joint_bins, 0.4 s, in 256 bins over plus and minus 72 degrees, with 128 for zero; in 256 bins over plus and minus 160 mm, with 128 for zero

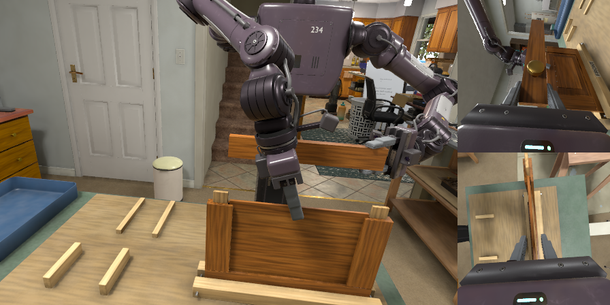R joints 104 15 -130 64 -41 39 -115, 630 -64 224, 1 35 -94, 100 -4 0, 30. L joints 7 61 -37 112 -2 23 -41, 507 106 284, 54 -84 0, 0 0 -100, 49. Torso joints 850. Base. Camera 1075 -174 495, -93 -4 -36, -6 100 5

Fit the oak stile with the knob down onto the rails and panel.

132 129 129 130 126 129 128 102 128 128 128 128 128 128 128 90 128 128 128 128
